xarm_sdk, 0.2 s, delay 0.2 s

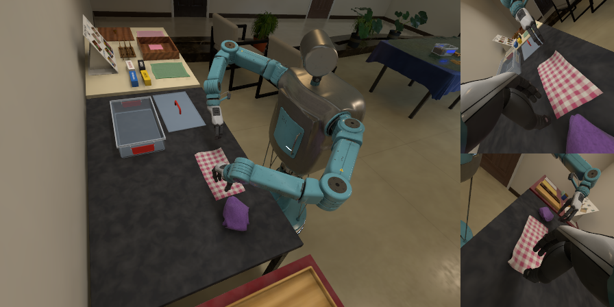R 462 -139 112, 0 0 -100, 18 98 0, 42, tips 15 18 124, 21 75 125, 4 76 125. L 553 162 114, 0 -1 -100, -17 98 -1, 43, tips 15 -18 124, 21 -76 126, 4 -76 126. Base. Camera 837 677 850, -36 -62 -69, -91 39 12
right.set_servo_cartesian([461.6, -139.5, 112.2, 180.0, -0.2, 169.7])
right.set_gripper_position(376)
right.move_thumb(15.0, 18.0, 124.5)
right.move_index(20.9, 75.3, 125.2)
right.move_middle(3.8, 75.6, 125.4)
left.set_servo_cartesian([553.0, 162.4, 113.5, -179.4, 0.1, -170.1])
left.set_gripper_position(379)
left.move_thumb(15.3, -17.9, 124.3)
left.move_index(20.8, -75.8, 125.7)
left.move_middle(4.4, -75.6, 125.5)
base.move(0.0, 0.0, 0.0)

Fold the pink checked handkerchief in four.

right.set_servo_cartesian([457.9, -79.4, 88.0, 180.1, -0.2, 174.4])
right.set_gripper_position(551)
right.move_thumb(15.0, 8.0, 124.5)
right.move_index(20.9, 85.3, 125.2)
right.move_middle(3.8, 85.6, 125.4)
left.set_servo_cartesian([548.8, 100.0, 89.1, -179.6, 0.3, -173.7])
left.set_gripper_position(548)
left.move_thumb(15.3, -7.9, 124.3)
left.move_index(20.8, -84.8, 125.7)
left.move_middle(4.4, -85.6, 125.5)
base.move(0.0, 0.2, 0.0)
